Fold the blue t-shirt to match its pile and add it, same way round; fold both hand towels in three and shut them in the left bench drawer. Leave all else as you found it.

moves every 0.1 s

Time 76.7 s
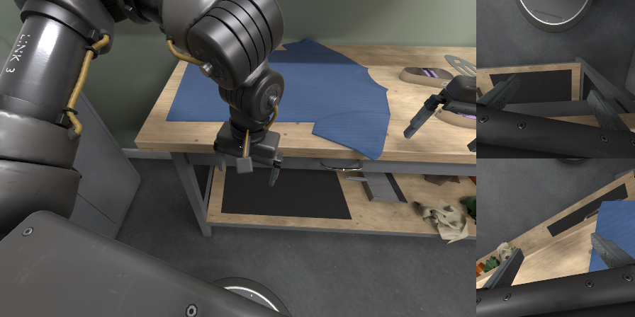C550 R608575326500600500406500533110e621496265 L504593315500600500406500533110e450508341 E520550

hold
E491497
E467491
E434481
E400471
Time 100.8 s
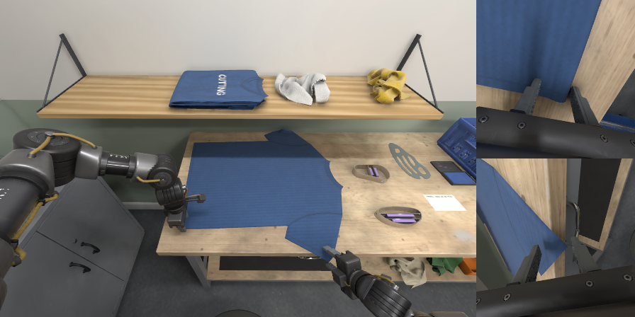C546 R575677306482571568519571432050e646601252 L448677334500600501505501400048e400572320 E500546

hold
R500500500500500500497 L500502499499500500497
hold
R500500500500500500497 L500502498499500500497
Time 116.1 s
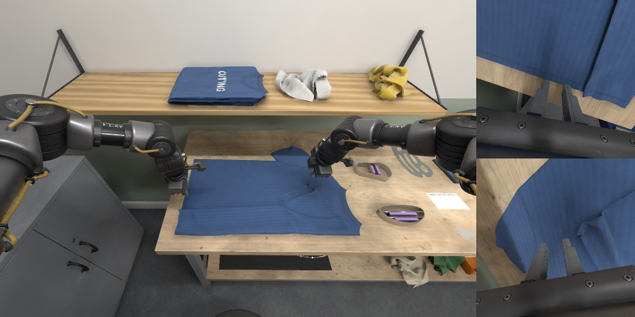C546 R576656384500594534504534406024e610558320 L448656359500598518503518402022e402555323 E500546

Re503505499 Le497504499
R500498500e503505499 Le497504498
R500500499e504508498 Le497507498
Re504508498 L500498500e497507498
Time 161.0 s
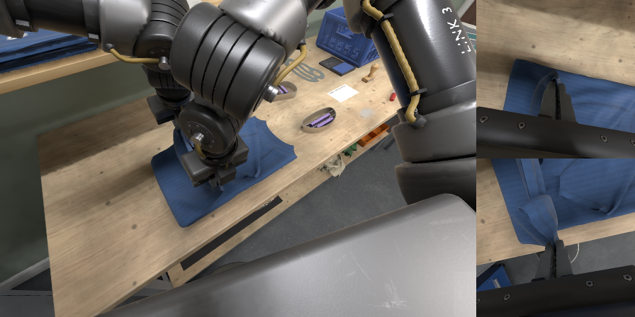C554 R486598303489599510583503555005e534505336 L457598347479594527583503555004e425506300 E483554

R489500497500496500500 L482500493499496501500 B500500478
R488499497500496500500e490497495 L482500492500496501500e488495495 B500500477
R487499497500496501500 L481500492500495500500 B500500477
R487499496500496501500 L480499491500495500500 B500500476
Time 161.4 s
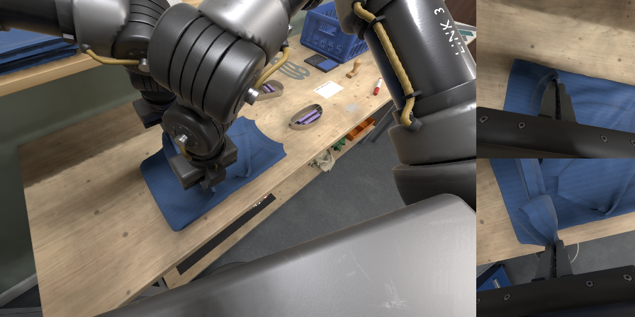C554 R481598302489599509580503560005e530505334 L449598344477594525580503560004e419505298 E483554

R487500495500495500500 L479500490500495500500 B500500475
R486500496500495500500 L479500490500495500500 B500500475
R486500495500495500500 L479500490500495500500 B500500475
R486500495500495500500 L479500489500495500500 B500500475
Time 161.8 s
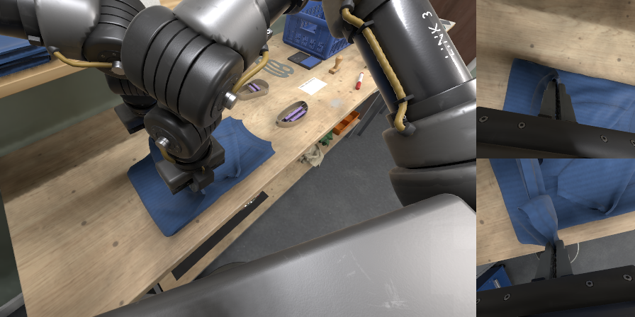C554 R476598300488599508575503566005e525506333 L440598340475594524575503566004e412504296 E483554

R486500494500495500500 L479500488499495500500 B500500475
R486500494500495501500 L479500488499495500500 B500500475
R486500494500495501500 L479500487500495501500 B500500475
R486500494500495500500 L480500487500495501500e487496492 B500500475
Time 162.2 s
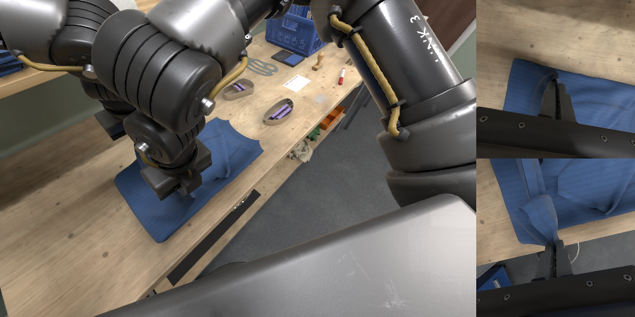C554 R470598297487599508570504571005e520507331 L432598335474594522570503571004e404504293 E483554

R487499494500495500500 L480499487500495500500e486496491 B500500475
R487499493500495500500 L481499487500495500500e484497491 B500500475
R487500493500495500500 L481500486500495500500e484498491 B500500476
R487500493500495500500 L481500486500495500500 B500500477
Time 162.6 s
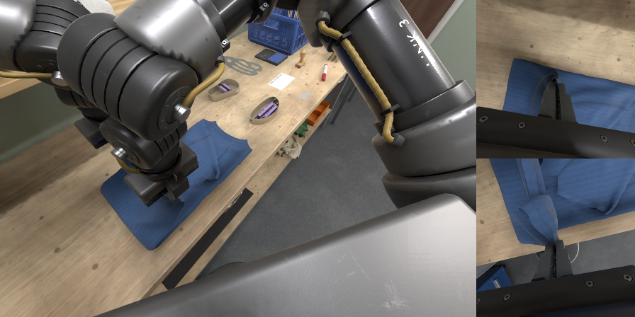C554 R464598295487599507565503576005e515507328 L424598329472594520565503576004e398503289 E483554

R487500493500495501500 L481500486499495500500 B500500477
R488500493500495501500 L482500486499495500500 B500500478
R489500493500495500500 L483500486500495500500 B500500479
R489499493500496500500 L484500486500496500500 B500500480
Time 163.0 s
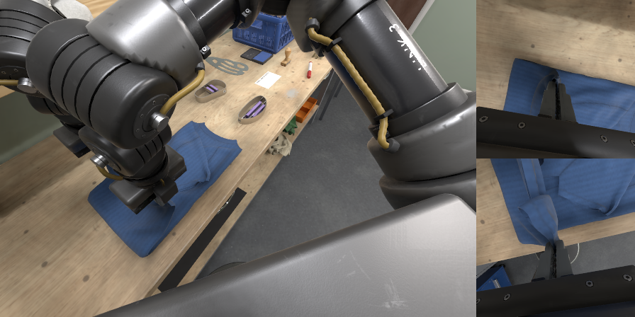C554 R459598292486599506559504580005e511507326 L416598323471594518559503581004e391502285 E483554

R489500493500496500500 L484500486500496500500 B500500481
R490500493500496500500 L485499487500496501500 B500500482
R491500493500496500500 L487499487500496501500 B500500483
R491499493500496500500 L488500488499496500500 B500500484
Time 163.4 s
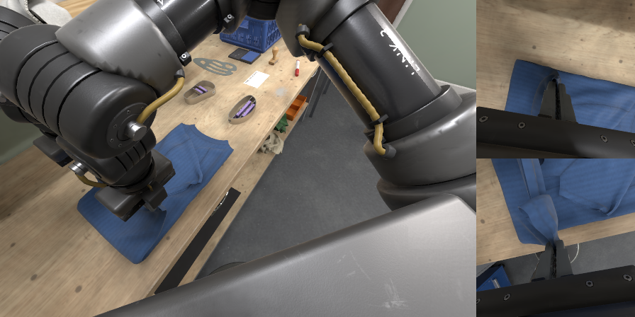C554 R455598289487599505555503584005e508508323 L410598318469594516554503584004e386502281 E483554

R492499494500496500500 L489500489499496500500 B500500485
R492500494500497500500 L489500489500497500500 B500500486
R493500494500497501500 L490500489500497500500 B500500488
R494500494499497501500 L491500490500497500500 B500500490
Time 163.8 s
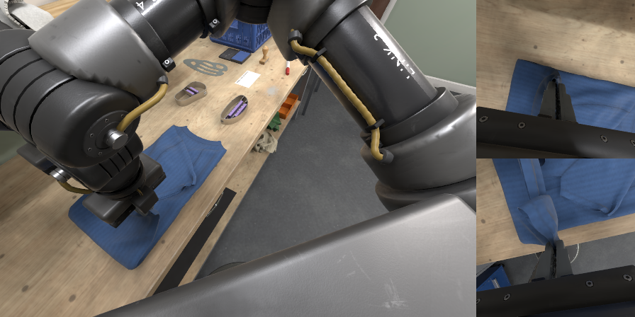C554 R451598286486599504550503586005e505508321 L405598313469594515550503586004e382503277 E483554

R494500495499497500500 L492499491500497500500 B500500491
R495500496500498500500 L493500492 B500500492
R496500497500498500500 L494500494500498500500 B500500494
R497500497 L495500494e499497496 B500500495
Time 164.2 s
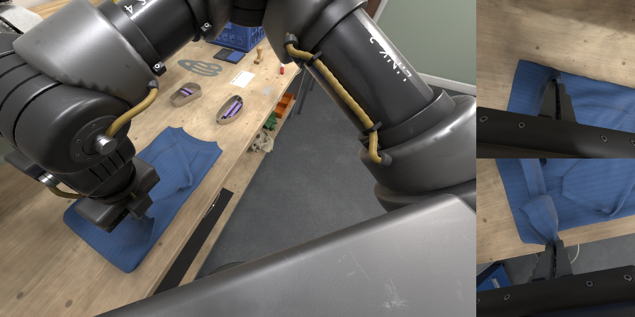C554 R449598285486599504547504588005e503508320 L402598310469594514547503588004e379503275 E483554

R497500497500499500500 L496499495500499500500
R498499498500499500500 L497499496500499500500
R498499498500499500500 L497500497
R498500499500499500500 L498500498
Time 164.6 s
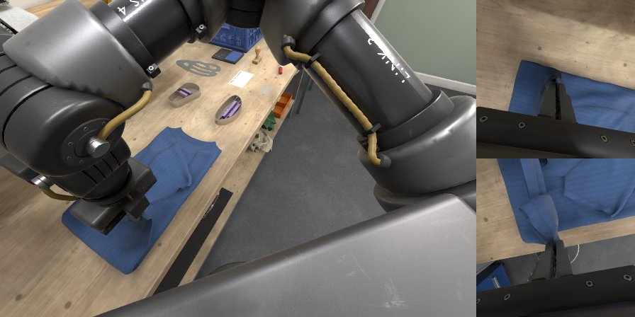C554 R448598284486599503546504589005e502508319 L401598308469594513546503589004e378502273 E483554

R499500499 L498500498
hold
hold
L501500500
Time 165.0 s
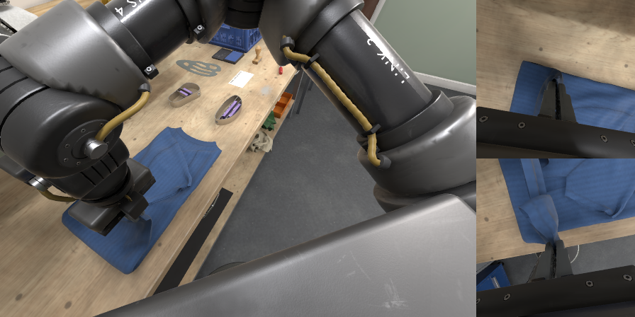C554 R448598283486599503546504589005e502508319 L400598307469594513546503589004e377502273 E483554

hold
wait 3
E502500
E517501
E546504
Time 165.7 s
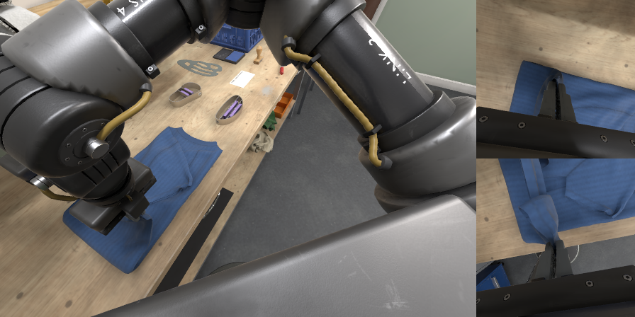C554 R449598284486599503547504588005e503508318 L402598309469594514547503588004e378502275 E484554

E577508
E597510
E595510
E571507
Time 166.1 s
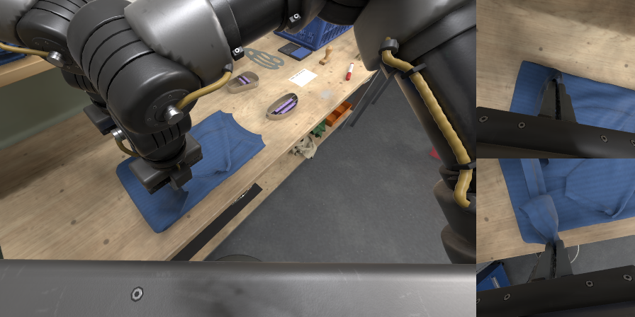C556 R470597299488599508574504567005e533508313 L434597339475594523574503567004e400501314 E503557

hold
hold
hold
hold
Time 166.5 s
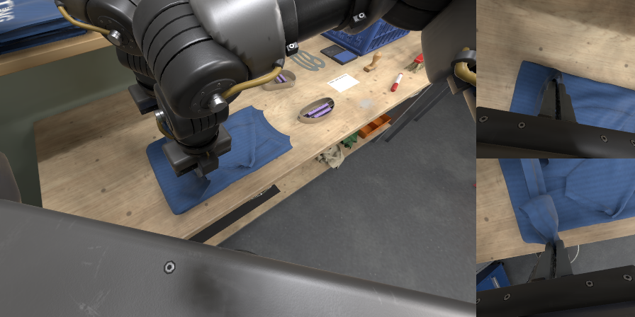C557 R479597303489599510583504556005e543508308 L449597347479594527583503556004e412501328 E512557

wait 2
R501500500 L501500500
R506500503 L506500503e509495500
R512501507500500501500 L512501507500500501500e519491500
R519503513 L519502513499500501500e526494502
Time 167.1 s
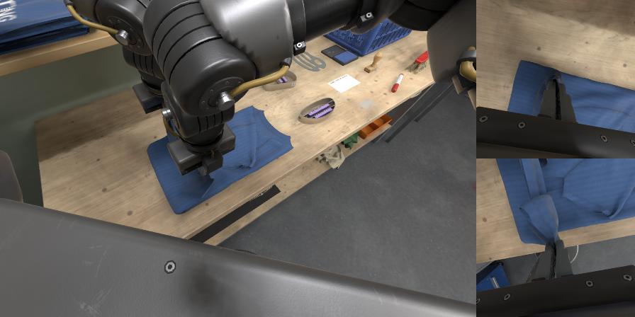C557 R482597305489599510583504556005e547508309 L452598349478594527583503556004e417500328 E512557

R525505516499500502500 L525504516499500502500
R527505518499500502500 L527505518499500502500
R526506518499500502500 L527506518499500502500
R525507518500500502500 L526506517
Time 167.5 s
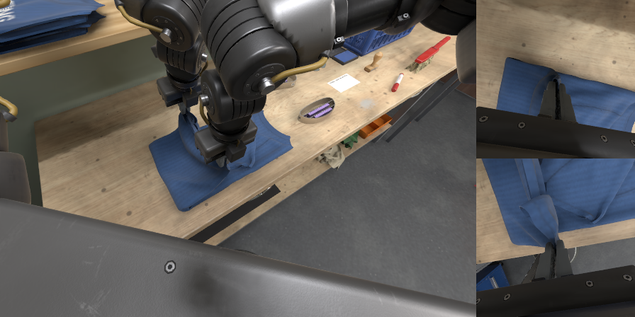C557 R491599312486599509583507556005e558510312 L462599356476594525583507556004e428501331 E512557

R525508517500500502500 L525507516499500501500
R525507517499500502500 L525508516499500502500
R526508517499500502500 L526509516498500502500
R525510518498500502500 L526510517498500502500
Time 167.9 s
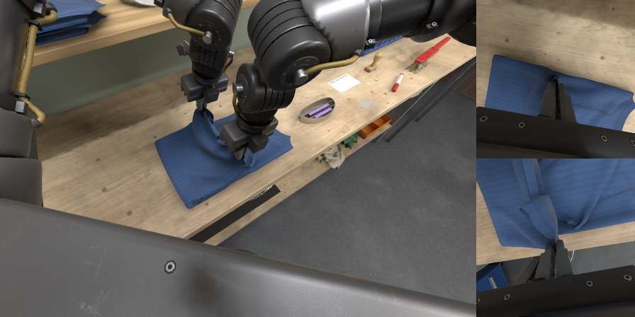C557 R502603319483598508582510556005e572515314 L472603363473594523583510556004e441506334 E512557

R525511518498500502500 L524511518498500502500
R523512518498500502500 L523512518498500502500
R523513518498500503500 L523513518498500501500
R522514517498500503500 L522514517497500502500
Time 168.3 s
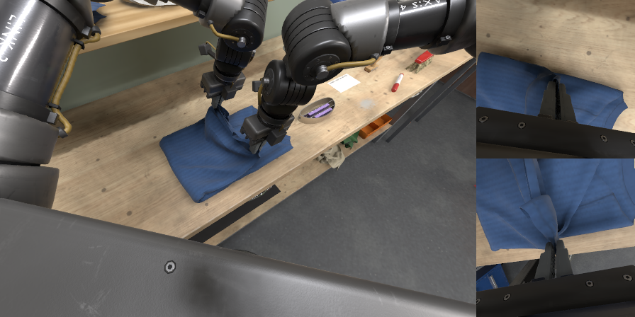C557 R512608327480598504582514556005e583521314 L482608370471594519582514555004e454512336 E512557

R522514517498500502500 L522515517497500502500
R521516517498500502500 L522515516498500502500
R520517516498500503500 L521517515498499501500
R520519515498500503500 L520519514497499501500
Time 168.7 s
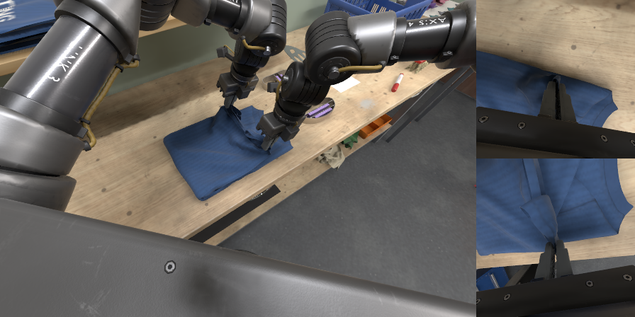C557 R520615334477597501581519555005e592527314 L491614377468594514581519555004e468522336 E512557

R519519514e514512498 L518519514497500501500
R516517511499500502500 L515517511498500501500
R511512508 L511513508499500501500
R505506504 L506506504
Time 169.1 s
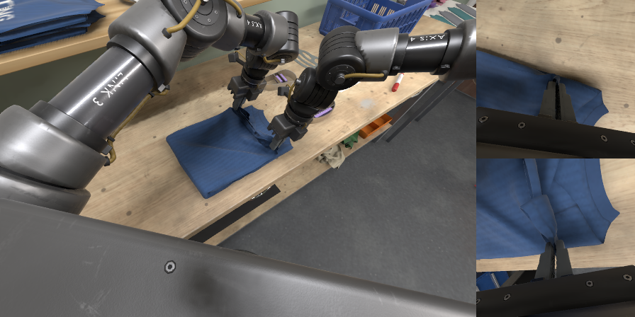C557 R527621339474597499581522555005e597532313 L497621382467594511581522555004e480533333 E512557

hold
L499500500500500500500
hold
hold
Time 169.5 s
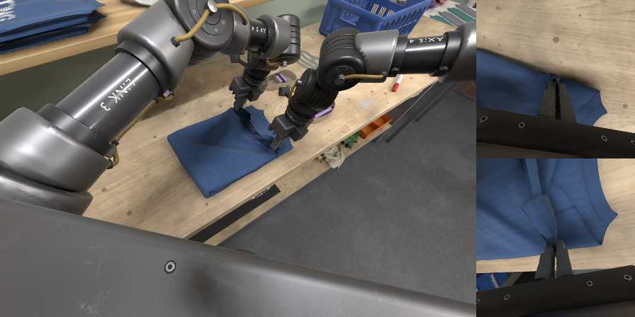C557 R527622339474597499581522555005e597533313 L498622383467594511581522555004e482535333 E512557

hold
hold
hold
R501501501499500501500 L501501500500500499500
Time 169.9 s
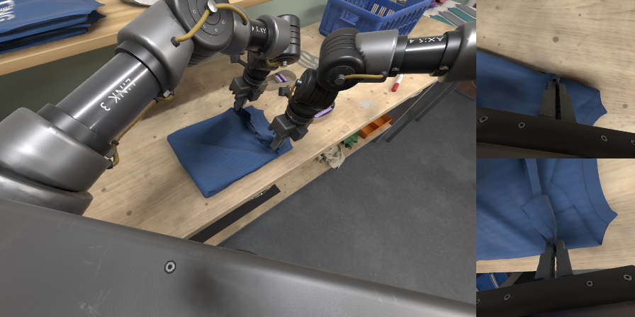C557 R527622339474597499581522555005e597533313 L498622383467594511581522555004e482535333 E512557

R503503502499500502500 L503502502501500499500
R506505503498500503500 L505504503502500498500
R508506504498500503500 L507506504502500497500
R508506505498500503500 L508506505502500497500
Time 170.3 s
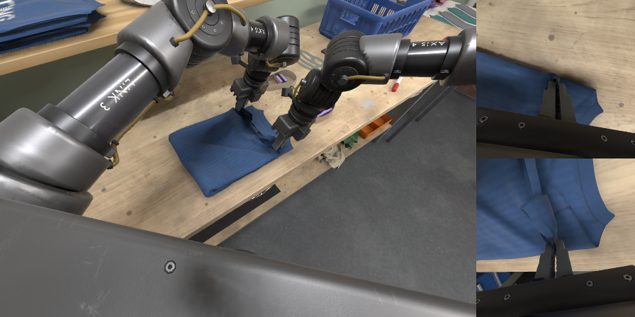C557 R529623341471596497580526554005e599535313 L500624384469594513581519555004e481535333 E512557

R507506505498500503500 L508506505502500497500
R506505504498500503500 L506505504502500497500
R505504502 L505504503
R502502501499500501500 L502502501501500499500
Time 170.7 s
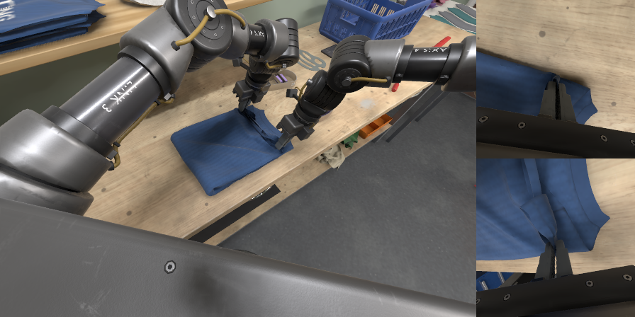C557 R532626342467594495579530554005e602537312 L502626385473595515582515556004e481537333 E512557

hold
L500499500
hold
hold
